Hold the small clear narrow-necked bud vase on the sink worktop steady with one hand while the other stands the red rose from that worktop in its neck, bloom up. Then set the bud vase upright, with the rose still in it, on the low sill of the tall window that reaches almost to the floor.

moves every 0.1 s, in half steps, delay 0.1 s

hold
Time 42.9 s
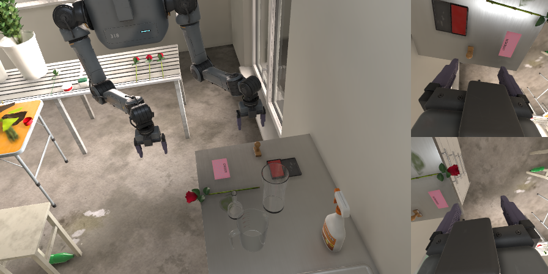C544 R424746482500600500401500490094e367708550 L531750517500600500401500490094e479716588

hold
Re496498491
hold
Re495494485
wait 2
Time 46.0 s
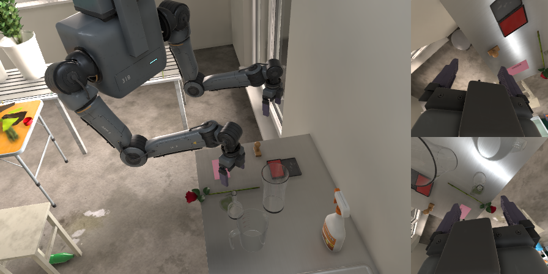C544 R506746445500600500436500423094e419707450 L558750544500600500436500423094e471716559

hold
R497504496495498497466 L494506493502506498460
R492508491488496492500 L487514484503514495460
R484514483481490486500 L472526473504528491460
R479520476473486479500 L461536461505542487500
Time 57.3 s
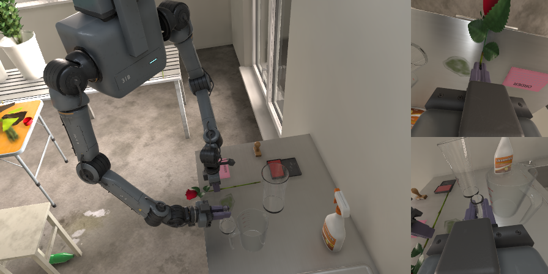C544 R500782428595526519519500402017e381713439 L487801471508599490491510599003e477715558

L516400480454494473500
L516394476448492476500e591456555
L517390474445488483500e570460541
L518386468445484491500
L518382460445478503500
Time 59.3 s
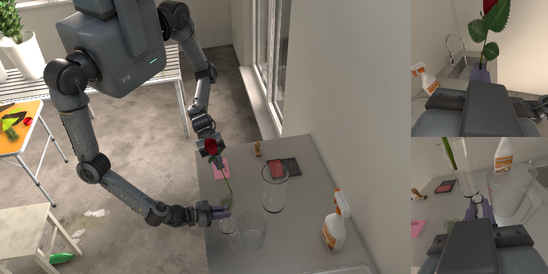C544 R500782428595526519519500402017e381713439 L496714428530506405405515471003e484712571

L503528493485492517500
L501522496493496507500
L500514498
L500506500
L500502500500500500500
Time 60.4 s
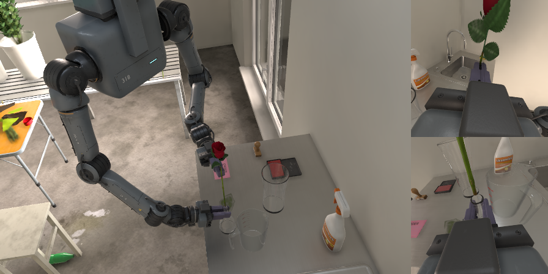C544 R500782428595526519519500402017e381713439 L496721427534500406406501466003e476714567

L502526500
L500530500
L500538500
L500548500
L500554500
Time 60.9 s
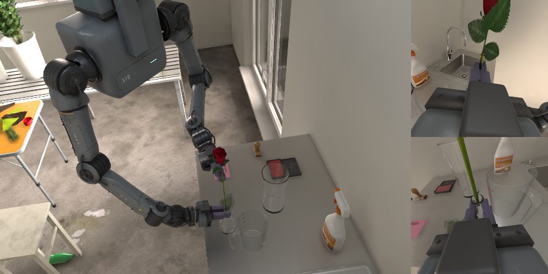C544 R500782428595526519519500402017e381713439 L497729427534500406406501466003e476714566

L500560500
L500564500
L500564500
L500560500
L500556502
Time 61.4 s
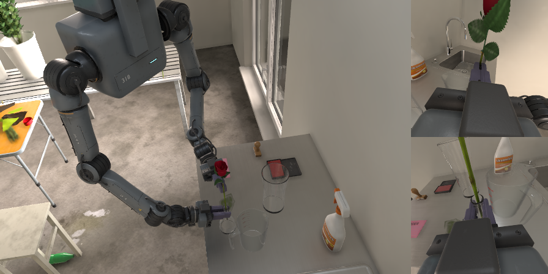C544 R500782428595526519519500402017e381713439 L497746427534500406406501466003e473715562

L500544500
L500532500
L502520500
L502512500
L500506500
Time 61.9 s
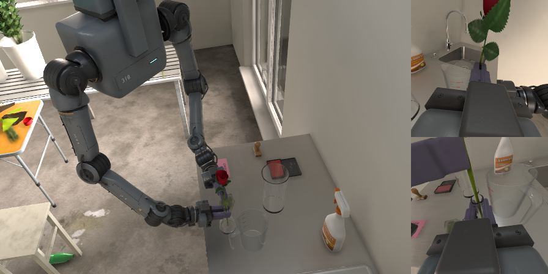C544 R500782428595526519519500402017e381713439 L497757427534500406406501466003e471716558

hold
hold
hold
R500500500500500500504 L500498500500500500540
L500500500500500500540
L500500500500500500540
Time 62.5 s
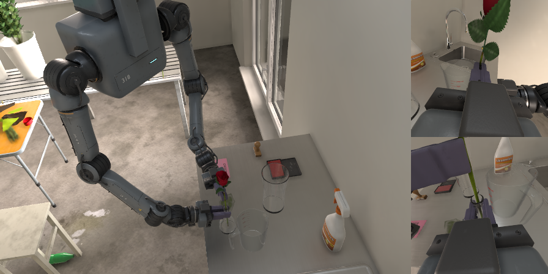C544 R500782428595526519519500402017e381713439 L497757427534500406406501466003e470716557

L500500500500500500540
L500500500500500500540
L500500500500500500528
hold
hold
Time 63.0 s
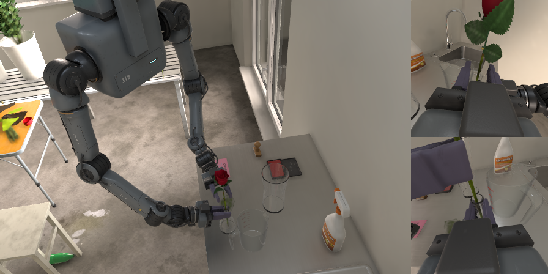C544 R500782428595526519519500402017e381713439 L497757427534500406406501466043e470716557

hold
hold
L498500502
L497500507
L493500518
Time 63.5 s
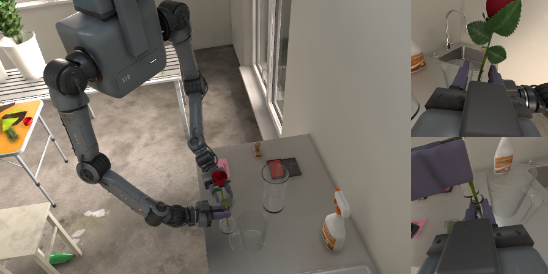C544 R500782428595526519519500402017e381713439 L497757427534500406406501466046e470716557

R500498500 L488498533
R500494500 L480500553504504499540
R500486500 L476504570510508498540e519488576
R496474499500502500500 L473512577517514492540
R486460493500506500500 L468524574528522488540
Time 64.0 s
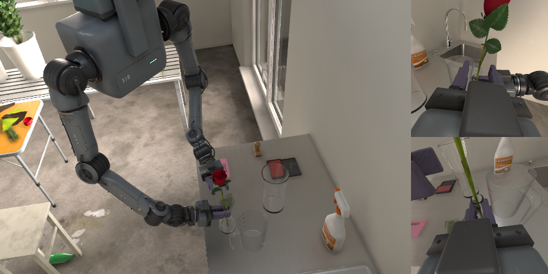C544 R500780428595526519519500402017e380713439 L493757439532503405405503468046e472714570

R469448480500514498500 L463538559536528487540
R450444467500522498500 L461546541542534485538
R432444457500530498500 L460550526545536483500
R421448445500536498500 L463548518545534483500
R417452435500540498500 L466542511543532483500
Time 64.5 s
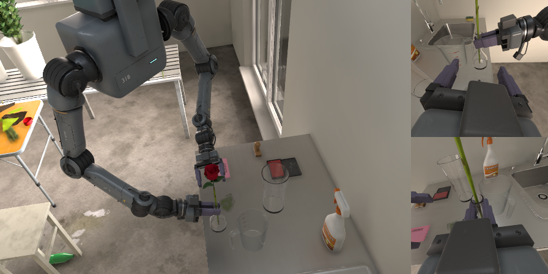C544 R489767422596526503503500400017e361713448 L483768453508535406402522500093e487707584

R420452428500542498500 L475532509538528486500
R423452424500544498500 L485522507529520490500
R424452419502546498500 L491512504517512492500
R424452417500546500500 L494506501509508496500
R424454417500544500500
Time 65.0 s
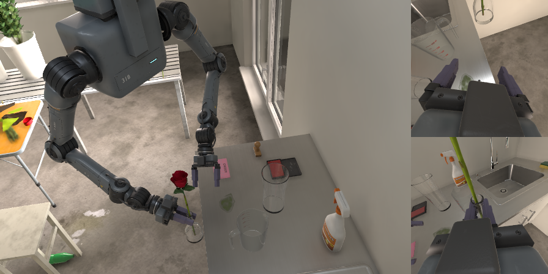C544 R466754402590526464463500407017e344707465 L477776456495561421409530529094e495705581

R422454418500544498500
R419454421500546498500
R424458428500544500500 L500500500
R434462436500538500500
R449470449500528498500
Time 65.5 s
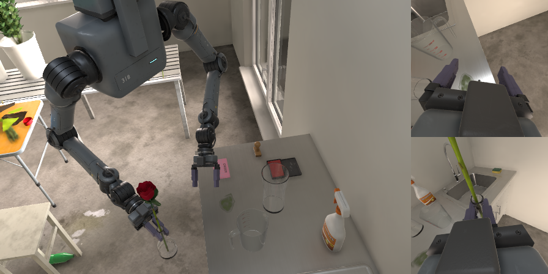C544 R444741380567526431428500430017e343705478 L477776456494562422410529531094e496705580

R467480466500518498500
R484490483500510500500
hold
R500498500
hold
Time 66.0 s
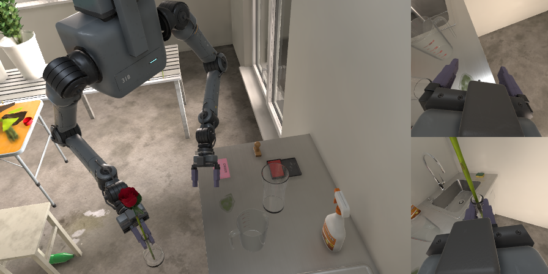C544 R435737372555526421418500443017e345705481 L477776456494562422410529531094e496705580

hold
R502500500
hold
R504502499
hold
hold
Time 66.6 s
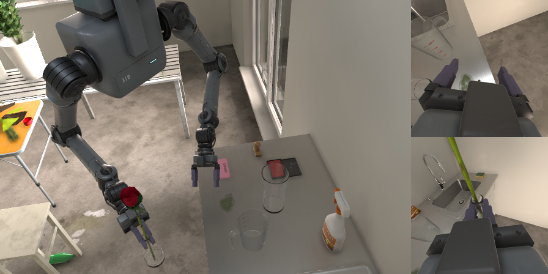C544 R436737372556526421418500442017e345705481 L477776456494562422410529531094e496705580

hold
B500501501
B498505507
B496513520
R500500502 B493523534
B489533546
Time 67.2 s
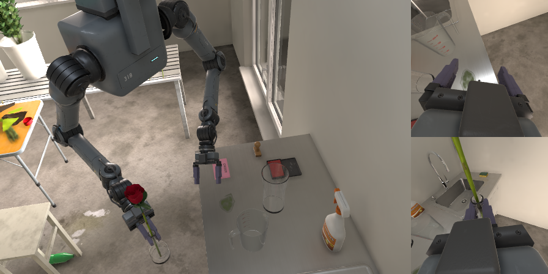C544 R443737377559526424421500439017e347705482 L480776462497562422408529527094e495705585

B486540557
B484544565
B483548570
B482549572
B482549571
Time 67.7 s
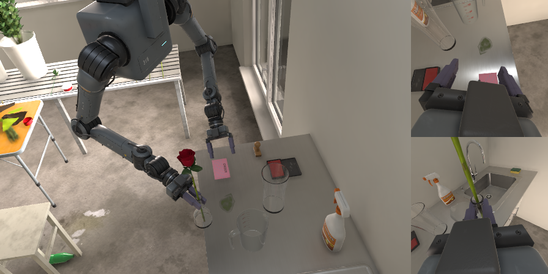C544 R482737412575526440437500422017e363705490 L498776504515562423405529505094e484705624

B483546568
B485542562
B487536553
B490529542
L499500496 B493520529
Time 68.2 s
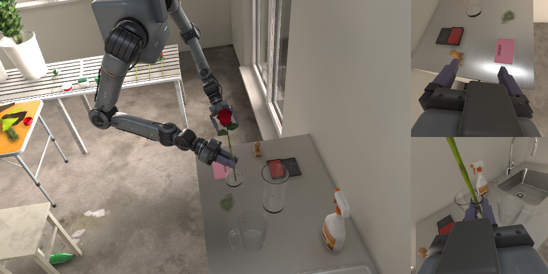C544 R511737455587526459457500410017e378705504 L505776548533562429406529482094e462705663

B497510516
B500504508
B503508512
B505518525
B507528540
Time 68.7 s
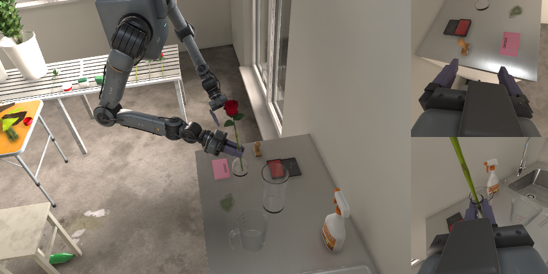C544 R519737467590526465464500407017e383705507 L506776559538562431408529476094e455705673

B509536552
B510542561
B511547567
B511549571
B511550573
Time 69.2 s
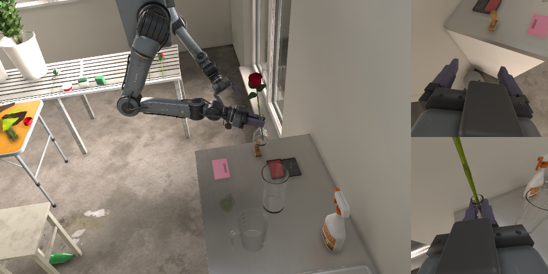C544 R547737513595526486485500401017e403705521 L514776601552562442415529456094e440705697

B510549571
B510546566
B509540559
B508534549
B506526538
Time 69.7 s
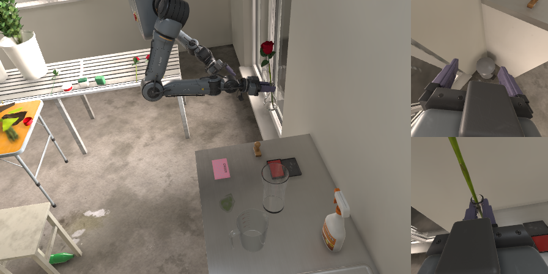C544 R565737572596526510511500401017e424705544 L511776648565562457429529436094e414705723

B504517525
B502507512
B504503507
B509507515
B516514529
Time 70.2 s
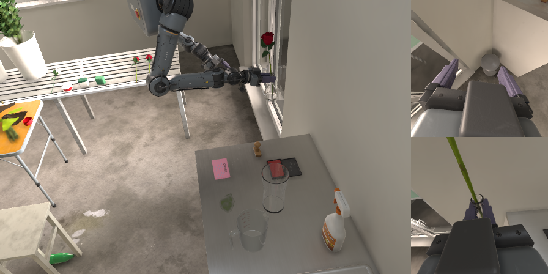C544 R568737589595526518518500402017e430705552 L508776661568562461434529431094e404705730

B522521543
B527526554
B532531563
B535534569
B536536572
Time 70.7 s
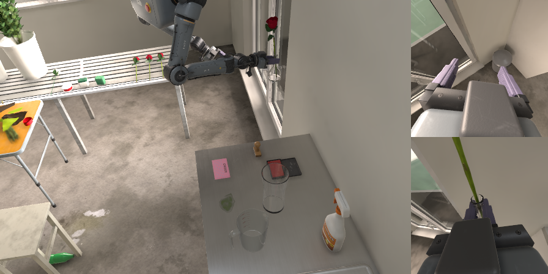C544 R579737635590526536537500407017e449705570 L507776695574562476449529419094e393705741

B536536572
B535535571
B533532566
B530529559
B525524550
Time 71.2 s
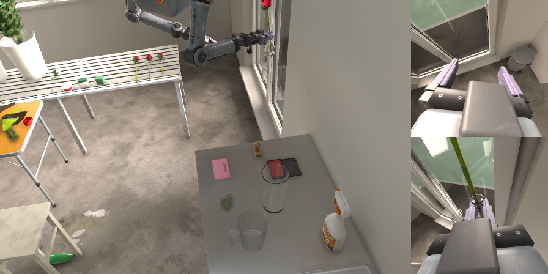C544 R579737702577526558560500420017e472705604 L494776740578562496472529409094e371705754

B519518539
B513512526
B506506512
hold
hold
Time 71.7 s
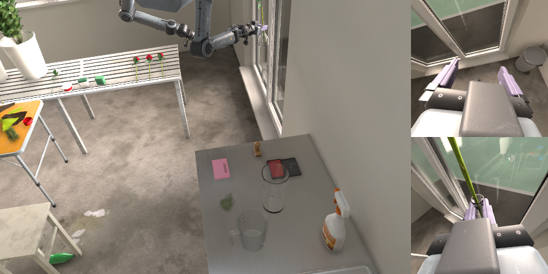C544 R574737728570526566569500427017e479705622 L485776756578562505482529406094e360705757

hold
hold
hold
hold
R500502500 L500502500
R500506500e500508500 L500508500e500508500
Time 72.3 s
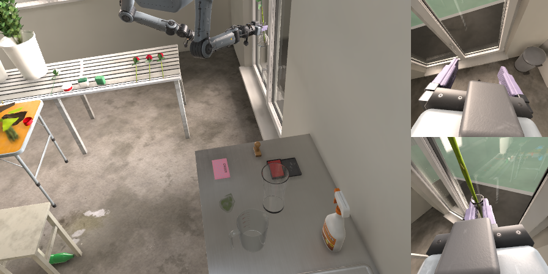C544 R574737727570526566568500427017e479705622 L485776755578562505482529406094e360705757

R500512500e500514500 L500514500e500516500
R500520500e500520500 L500520500e500520500
R500526500e500526500 L500524500e500526500
R500532500e500534500 L500532500e500534500
R500536500e500538500 L500538500e500538500
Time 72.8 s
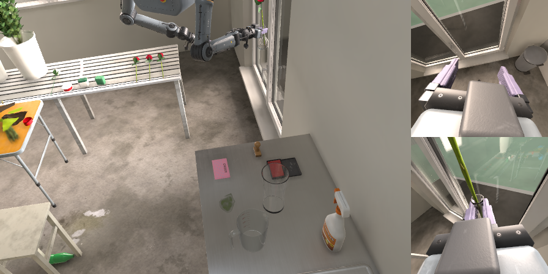C544 R574743727570526566568500427017e479710622 L485782755578562505482529406094e360709757

R500542500e500540500 L500544500e502540500
R500548500e500540502 L500548500e504542499
R500548500e500540502 L500548500e504542497
R500540500e500540500 L500540500e502540500
R500538500e500540500 L500540500e500540500
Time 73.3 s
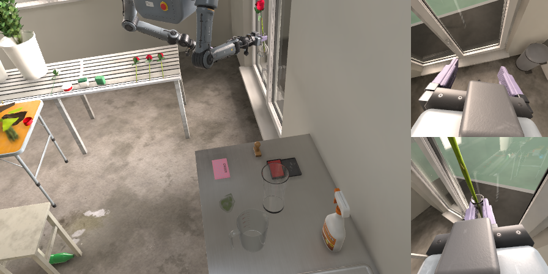C544 R574755727570526566568500427017e479721622 L485794755578562505482529406094e360720757

R500538500e500540500 L500540502e500540500
R500540500e500540500 L502540500e500540500
R500540500e500540500 L502540500e500540500
R500538500e500540498 L500538500e498540500
R500538500e500540498 L500538500e498540500
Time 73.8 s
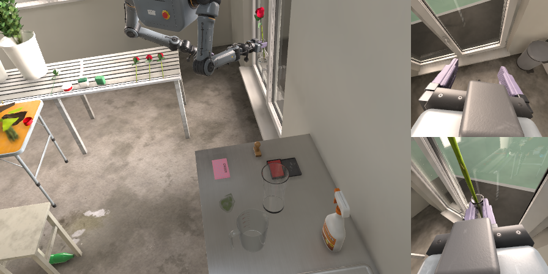C544 R574766727570526566568500427017e479732622 L485806755578562505482529406094e361732757

R500538500e500540500 L500538500e498540500
R502540500e500540500 L500540500e500540500
R502538500e500540500 L500540500e500540500
R500538500e500540498 L500540500e500540500
R500540500e500540500 L500540500e500540500
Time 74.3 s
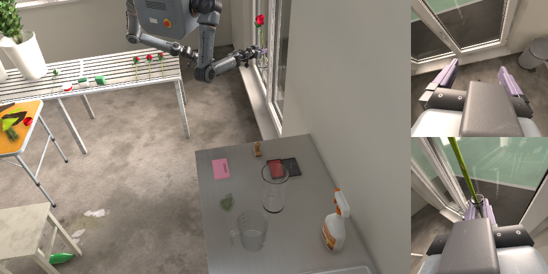C544 R574777727570526566568500427017e479743622 L485817755578562505482529406094e360743757

R500540500e500540500 L500540500e500540500
R500538500e500540500 L500540500e500540500
R500538500e500540498 L500538500e500540500
R500538500e500540500 L500538500e500540500
R500540500e500540500 L500542500e500540500
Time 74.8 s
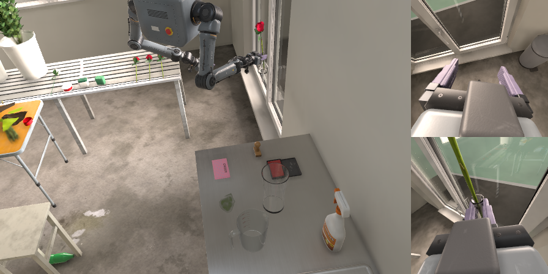C544 R574789727570526566568500427017e479754622 L485828755578562505482529406094e360754757

R500540500e500540500 L500542500e500540500
R500538500e500540500 L500538500e500540500
R500536500e500540500 L500536502e500540500
R500540500e500540500 L500540500e500540500
R500540500e500540500 L500540500e500540500
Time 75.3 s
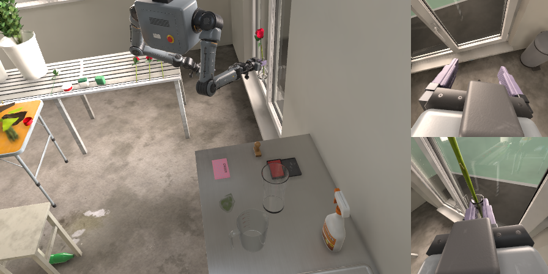C544 R574800727570526566568500427017e479766622 L485839756578562505482529406094e360765757

R500540500e500540500 L502542500e502540500
R500538500e500540500 L502538500e500540500
R500538500e500540500 L500538500e500540500
R500538500e500540500 L498540500e500540500
R500540500e500540500 L500540500e500540500
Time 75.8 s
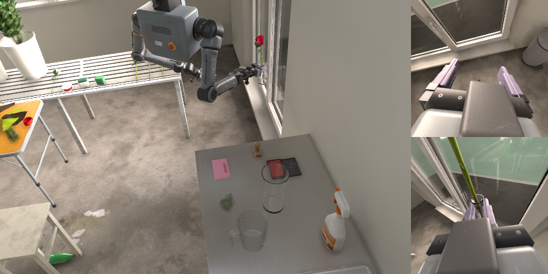C544 R574811727570526566568500427017e479777622 L485850756578562505482529406094e360777757

R500542500e500540500 L500542500e500540500
R500538500e500540500 L502540500e500540500
R500536500e500540500 L500538500e500540500
R502540500e500540500 L500540500e500540500
R500542500e500540500 L500542500e500540500
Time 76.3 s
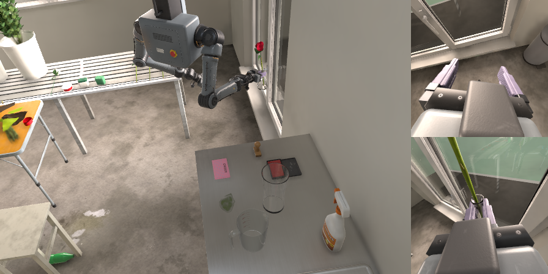C544 R574822727570526566568500427017e479788622 L485861756578562505482529406094e360788757

R500538500e500540500 L500538500e500540500
R500538500e500540500 L500538500e500540500
R500536500e500540500 L500538500e500540502
R500532500e500540498 L500534500e498538502
R500526500e500536498 L500526500e496534503
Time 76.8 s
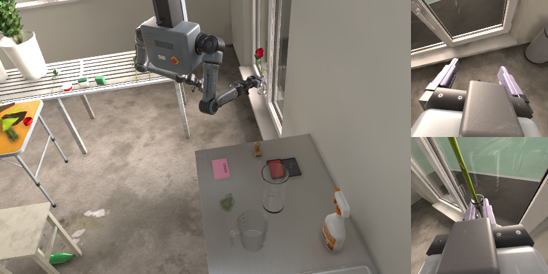C544 R574833727570526566568500427017e479799622 L485872755578562505482529406094e360799757

R500520500e500526498 L500520500e498524500
R500512500e500514500 L500514502e500514500
R502506500e500506500
L502502500
hold
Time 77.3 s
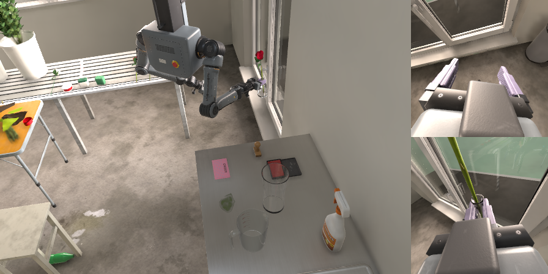C544 R574837727570526566568500427017e479805622 L485876756578562505482529406094e360805757

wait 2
R500502500 L500504500
R500508500e500508500 L500510500e500508500
R500516500e500518500 L500518500e500518500
R500524500e500526500 L500524500e500526500
R500532500e500532500 L500532500e500532500
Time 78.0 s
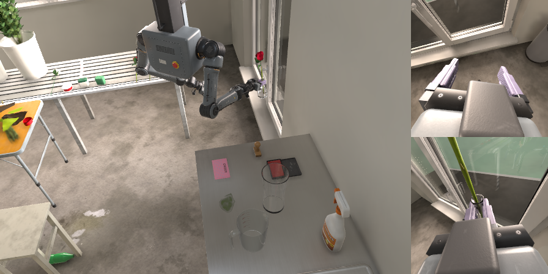C544 R574839727570526566568500427017e479807622 L485878755578562505482529406094e360807757

R500540500e500538500 L500540500e500538500
R500546500e500542502 L500546500e502542500
R500548500e500542502 L500550500e504542497
R500546500e500540502 L500546500e502542498
R500540500e500540500 L500540500e500540500
